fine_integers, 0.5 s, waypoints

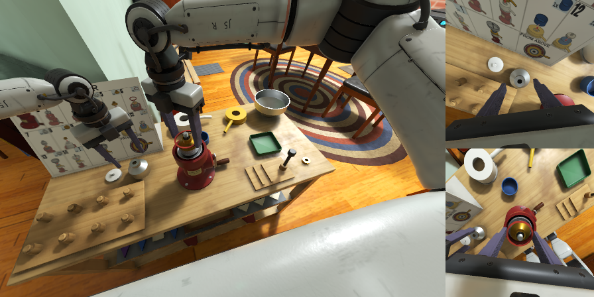R 457 5 198, 0 -1 -100, -67 -75 1, 71. L 522 218 94, 0 0 -100, 55 -83 0, 75. Base. Head -15 52. Camera 143 -20 520, 60 -16 -78, -26 -96 0
45718,531,19752,29287,-11153,22,7134,52210,21781,9360,-30029,-9094,41,7505,0,0,0,-2671,9009

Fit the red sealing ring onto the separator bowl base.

45689,550,15841,29352,-11153,-30,6861,52189,21802,9370,-30032,-9098,48,7505,-1,4,1,-2674,9009
